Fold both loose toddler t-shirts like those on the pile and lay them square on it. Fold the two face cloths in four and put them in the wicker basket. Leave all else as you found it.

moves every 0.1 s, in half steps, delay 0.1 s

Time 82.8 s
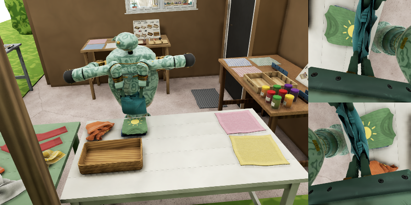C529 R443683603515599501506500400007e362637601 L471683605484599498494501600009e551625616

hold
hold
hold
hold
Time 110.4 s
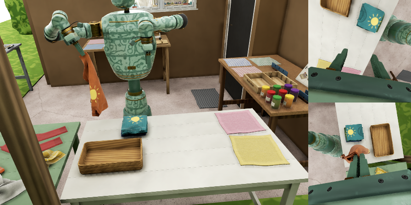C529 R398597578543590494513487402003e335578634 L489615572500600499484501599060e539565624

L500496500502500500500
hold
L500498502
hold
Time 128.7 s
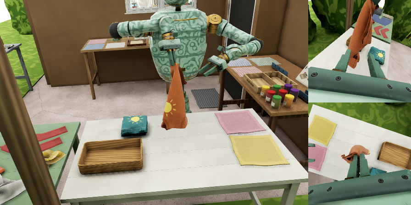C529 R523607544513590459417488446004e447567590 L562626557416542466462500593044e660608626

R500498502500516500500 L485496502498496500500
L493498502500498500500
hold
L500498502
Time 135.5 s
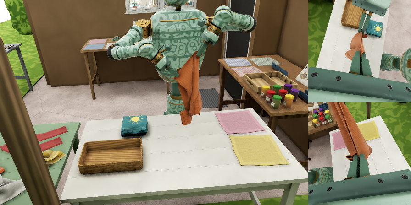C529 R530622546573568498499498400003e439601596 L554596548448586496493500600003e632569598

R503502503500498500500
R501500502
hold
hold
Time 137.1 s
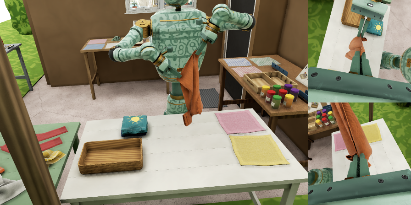C529 R533623546574567500502498400003e441603596 L553595548450587496493500600003e631567598

hold
R485496502499498496540
R468492502500498492540
R451494500501498488540
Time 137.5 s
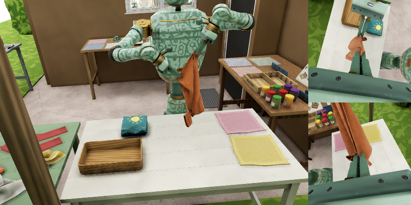C529 R532623547575566500502498400003e440603596 L553595548450587496493500600003e631567598

R438496499501498486540
R440502500500498485540
R452506501500498485532 L502496500
R460516502501498486500
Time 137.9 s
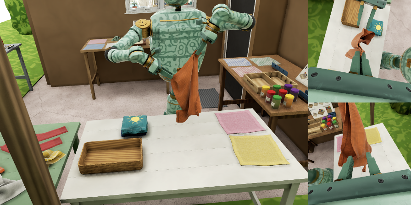C529 R520622546582558501503498400044e433606603 L553595548450586496493500600003e631567598

R463530501503498486500
R467544502501496486500
R468556502501496486500
R474566504501498486500
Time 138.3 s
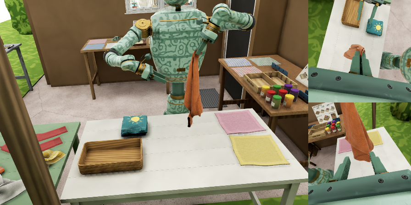C529 R512629546587548504505499400049e429611608 L553595548450586496493500600003e631567598

R480572505501498486500
R488562505503498488500
R495544503502498492500
R498524501
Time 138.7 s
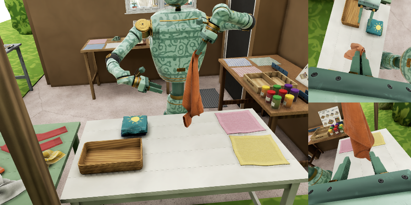C529 R507643547592539506507500400049e431619612 L553595548450587496493500600003e631567598

hold
hold
hold
hold
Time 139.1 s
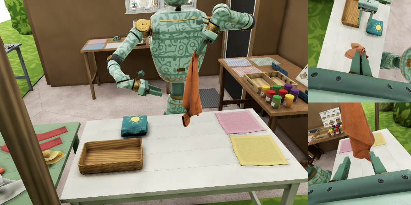C529 R507646547593537507507500400049e432621612 L553595548450586496493500600003e631567598

hold
hold
hold
hold
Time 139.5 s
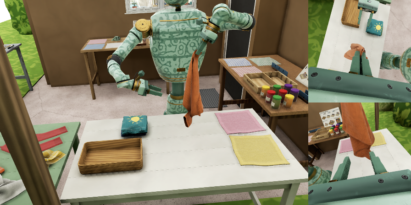C529 R507646547592537507507500400049e432620612 L553595548450586496493500600003e631567598

hold
hold
hold
hold
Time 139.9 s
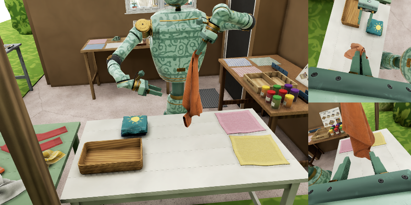C529 R507646547592537507507500400049e432620612 L553595548450586496493500600003e631567598

hold
hold
hold
hold
hold
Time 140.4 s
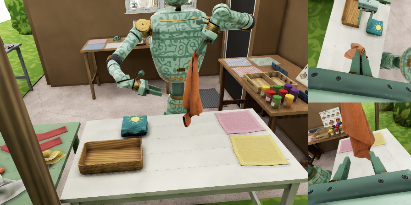C529 R507646547592537507507500400049e432620612 L553595548450586496493500600003e631567598

hold
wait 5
R503496503500506502490 L500500500500494500500e503492503
R509494506500514502500 L499500496500488500500
R510492509501520502500 L498498493500482500500
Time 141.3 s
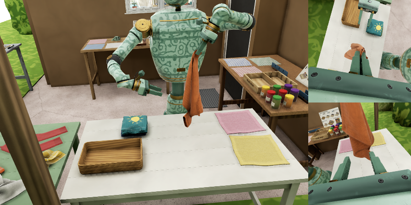C529 R507646547592538505505500400039e432620613 L553595548450587496491500600003e631566598

R512490509501524502500 L498498493500478500500
R514488510501524502500 L498498491500476500500
R514488510501524502500 L499498489500478500500
R514488510501524502500e472484522 L498498491500478500500
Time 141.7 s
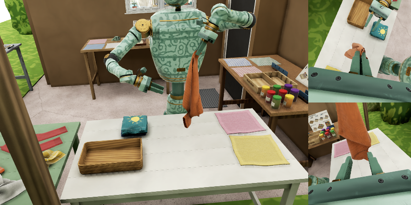C529 R510644549591540490489501401039e426620619 L553595546452587488476500597003e632565599

R514490510501524502500 L496498491500476502500
R514490510501524504500 L498498491500476502500
R516488510499526504500 L498498491500478500500
R516488508500526502500 L498498491500478500500
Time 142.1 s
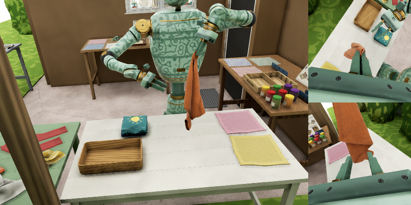C529 R513642551587543474470502405039e421617623 L552595543454586480460500592003e632563599

R514488510501524502500 L498500491500478500500
R514488510501524502500 L499498489498478500500
R516490510501524502500 L499498489498478500500
R516490510501524502500 L498498491500476500500
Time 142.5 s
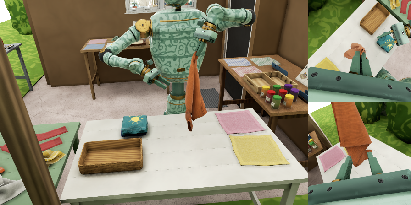C529 R516639553579545458452502412039e418613624 L552595541458587472445500583003e631561599

R514490510501524502500 L498498491500476500500
R513490507501526502500 L498498491500478500500
R515490508501526502500 L496500491500478500500
R515490508501526502500 L499500489500478500500
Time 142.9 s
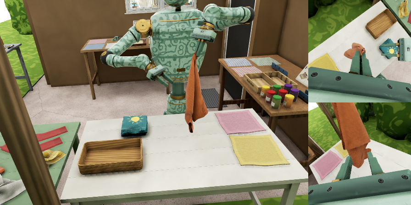C529 R520637555569547445437501422039e421619625 L551595539464587466431500573003e629558599

R515490508501526502500 L498498491500478500500
R516490510501526502500 L498498491500476500500
R514490510501524504500 L498498491498478500500e485478502
R511492507501520502500 L500498494498482500500
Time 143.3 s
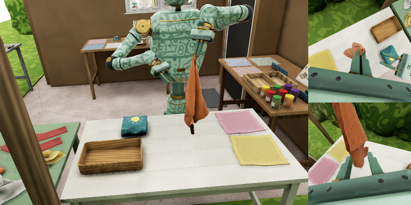C529 R523635557557548433423501436039e429628624 L551595536470587460420500560003e626555599

R509494506501514502500 L499498496500488500500
L499498498500494500500
R502498500500502500500
hold
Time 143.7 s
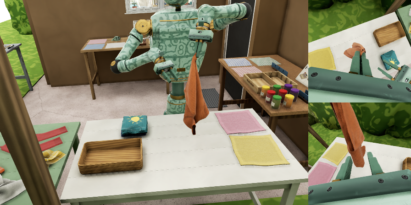C529 R525634558548550428417500444039e435633622 L550595535475587457414501552003e624552600

hold
R500500502
hold
L500500502
hold
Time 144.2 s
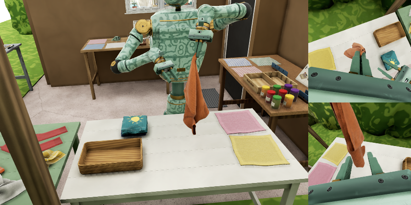C529 R525634558548550428417500445039e435633622 L550595535475587457414501552003e624552600

hold
hold
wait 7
R507502498500504500500
R516506494500508500500
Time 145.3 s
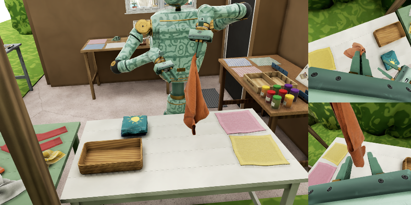C529 R525634558548550428417500445039e435633622 L550595535475587457414501552003e624552600

R525510490498514500500
R530514487498516500500
R530514487498516500500
R530514487498518500500
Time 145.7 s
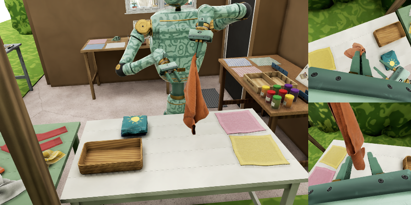C529 R530636555542549423412500452039e444639621 L550595535475587457414501552003e624552600

R530514489498518500500
R530514489498516500500
R523510491498512500500e540512496
R516506494499508498500
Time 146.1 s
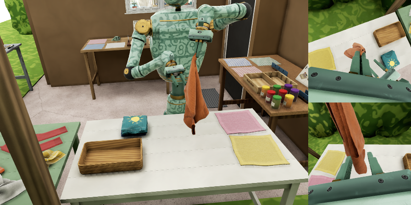C529 R536639552531548418407499464039e458645621 L550595535475587457414501552003e624552600

hold
R502500500
hold
hold
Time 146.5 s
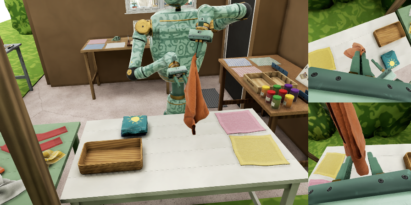C529 R538640551529547416405500468039e461645620 L550595535475587457414501552003e624552600

R505504495
R511508488
R513510481
R514512477
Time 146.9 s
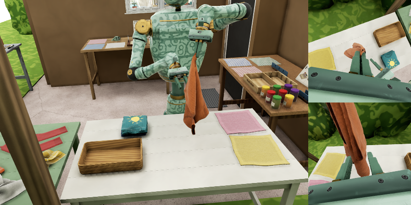C529 R540641549529547416405500467039e462645619 L550595535475587457414501552003e624552600

R513514474
R510512476
R507510481
R503508486
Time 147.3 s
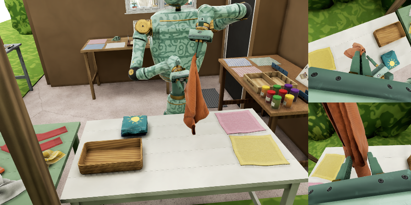C529 R543644544529547416405500467039e464644617 L550595535475587457414501552003e624552600

hold
R500500498
R500498500
hold
hold
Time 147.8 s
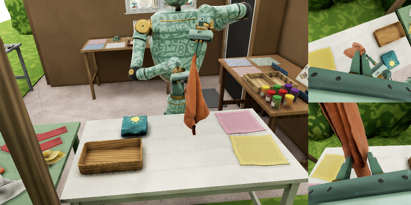C529 R543645542529547416405500467039e465644616 L550595535475587457414501552003e624552600

hold
R500500502500500500460
hold
hold
hold
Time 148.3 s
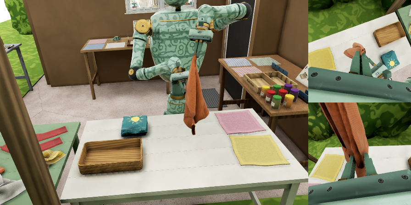C529 R543645542529547416405500467007e464644616 L550595535475587457414501552003e624552600

hold
hold
hold
hold
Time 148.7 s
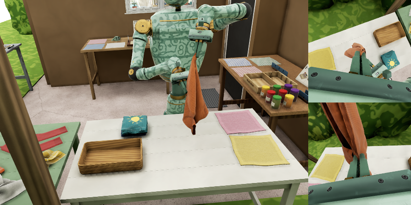C529 R543645542529547417405500467003e464644616 L550595535475587457414501552003e624552600

hold
hold
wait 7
R498496508505498503500 L504500501502508500500
R496494516509496504500 L510500502502518499500
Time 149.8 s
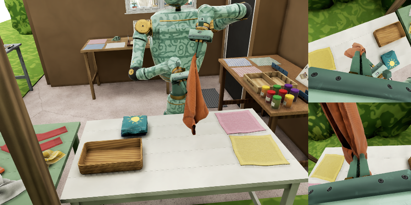C529 R543645542529547417405500467003e464644616 L550595535475587457414501552003e624552600

R493490521513494507500e494492492 L516500504503526497500
R492488525515494508500 L517502504503532495500
R491488527516492508500 L516504504503534495500
R491488529516492508500 L516506502503534495500
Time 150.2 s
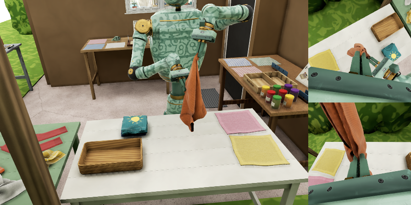C529 R541643546530555422407499463003e464643615 L553595536469588464425501566003e627556599

R491484527516492508500 L516506502504534493500
R492482525517492506500 L516504504504534493500
R494484525519492507500 L515506506505534495500
R494484525518492509500 L516506504505534495500
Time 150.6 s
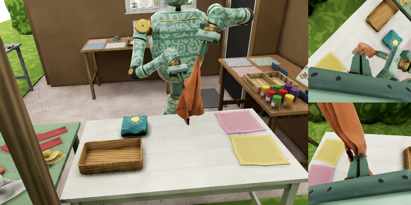C529 R539640552531566432410499457003e465642614 L557596536465591476445502584003e627560598

R494482525516492508500 L516508504503534495500
R496480526516492508500 L514508503503534495500
R496480524516492508500 L514508503503534495500
R496480524516492508500 L516508504503534495500
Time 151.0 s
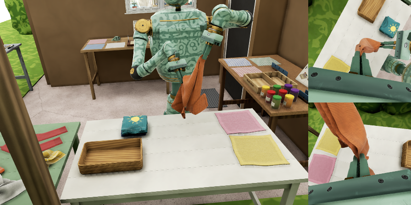C529 R538637558531576443413499452003e469640610 L560598537464592488469500595003e626563597

R498480524516492508500e504470466 L515508506502534492500
R501478523516492508500e489452454 L513508505500534492500
R501476523516492510500e477434445 L514508503498534491500
R501474523516492510500e471422443 L514510503498534491500
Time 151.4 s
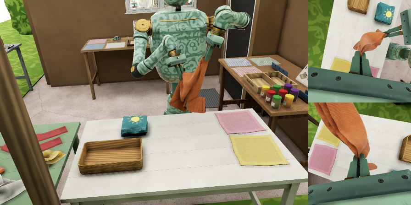C529 R537632563528584454416499446003e469634603 L563600537467594498494500600003e623565595

R500474525516492510500e470414447 L516512504496534491500
R500472525516492510500e475412452 L516512504496534491500
R500470525516492510500e483414461 L513512505496534491500
R499470522516492510500 L513514505496532491500
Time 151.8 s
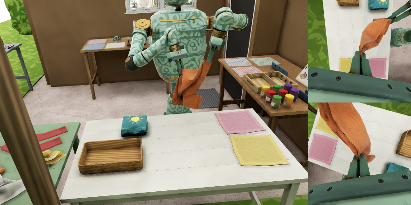C529 R537627567523591465419498442003e464616592 L567603538473596504521502598003e620566594

R499468522516492510500 L513514505496534491500
R501468523516492510500 L514514503496534491500
R503466521514492512500 L514514503496534491500
R503466521514490512500 L513516505496532491500
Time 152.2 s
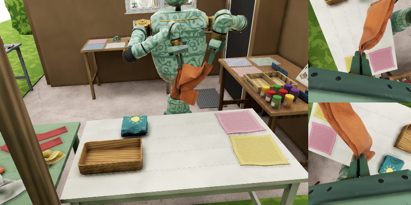C529 R537620572517596477422499437003e463601586 L569606539481598507545502589003e619568594

R501464521516490510500 L513518505496532491500
R501466521514492510500e504436491 L513516505496532491500
R500472516511494507500 L509512504496526493500
R501480513509496506500 L506508501497518495500
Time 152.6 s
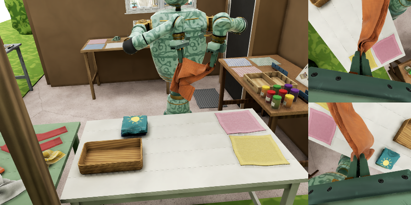C529 R537613576509599489426499432003e465587583 L572610539490599508566501575003e618570593

R500488506 L504504501
hold
L500498502500502500500
hold
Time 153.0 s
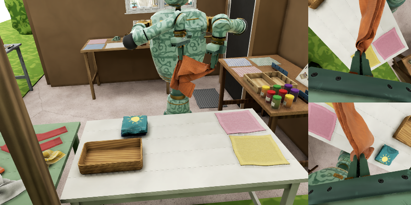C529 R537611578506600493427500431003e466582583 L573611539492599508572500570003e618571593

L500498502500500500500
L500500502
hold
hold
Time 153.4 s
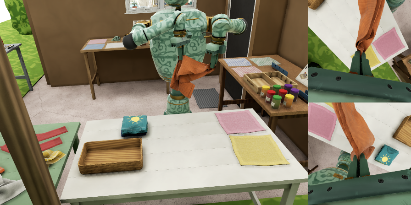C529 R537611578506600493427500431003e466582583 L573611540492599508572500569003e618571593

hold
hold
hold
hold
hold
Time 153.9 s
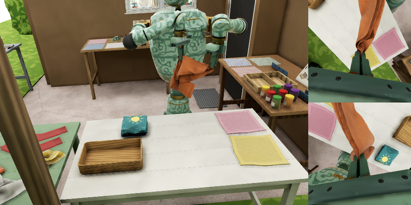C529 R537611578506600493427500431003e466582583 L573611540492599508572500569003e618571593

hold
R500500502500498500509
R497500505
R494498507500500500509
R494498509
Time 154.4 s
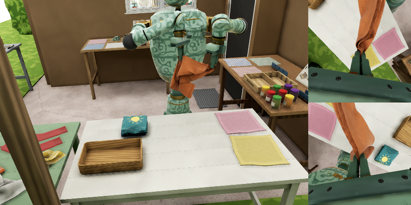C529 R537611578507600493428500431004e465582583 L573611540492599508572500569003e618571593

R494500509
R494500509
R494498509
R494498507
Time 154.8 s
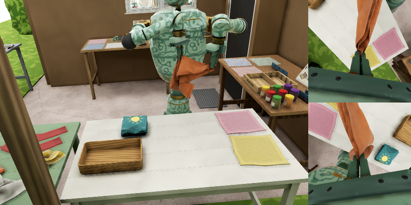C529 R535611580507600493428500431005e464582583 L573611540492599508572500569003e618571593

R494498507
R494500509
R494500507
hold
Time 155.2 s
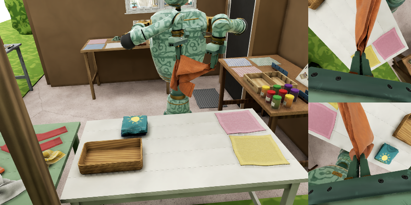C529 R534611581507600493428500431005e462581584 L573611540492599508572500569003e618571593

R500498502
R500498502
hold
hold
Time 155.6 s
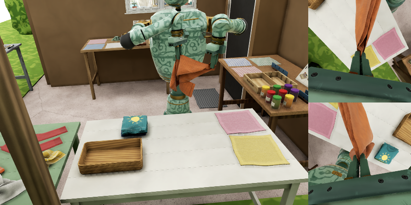C529 R534611581506600493428500431005e462581584 L573611540492599508572500569003e618571593

hold
hold
hold
hold
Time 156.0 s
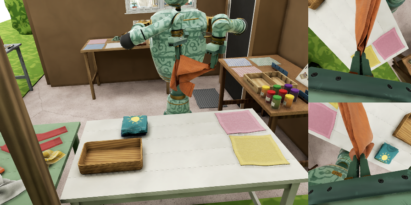C529 R533611581506600493428500431005e462581584 L573611540492599508572500569003e618571593

hold
hold
hold
hold
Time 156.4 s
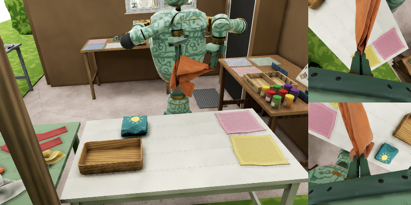C529 R533611581506600493428500431005e462581584 L573611540492599508572500569003e618571593

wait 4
R497498503
R497498505
R494500507
R494500509
R494498509
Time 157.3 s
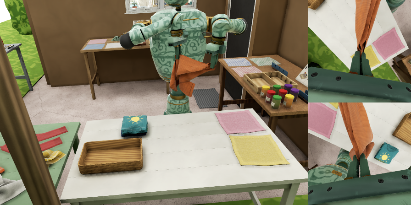C529 R533611582507600493428500431005e461581584 L573611540492599508572500569003e618571593

R494498507
R494498507
R494500507
R494500507
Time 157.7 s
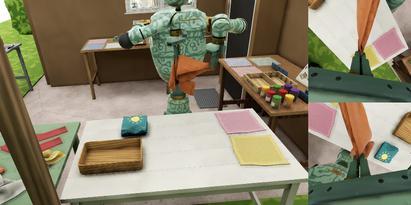C529 R531611583507600493428500431005e460581584 L573611540492599508572500569003e618571593

R494498509
R494498509
R494498509
R494500509
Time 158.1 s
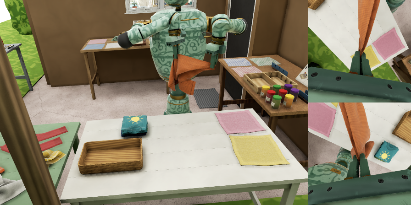C529 R530611585507600493428500431005e458580585 L573611540492599508572500569003e618571593

R494500507
R497500505
R497498503
hold
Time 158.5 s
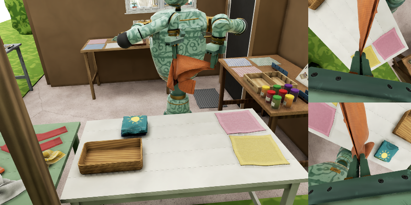C529 R529611586507600493428500431005e457580585 L573611540492599508572500569003e618571593

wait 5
R499500504
R497500505
R494498507
R494498507
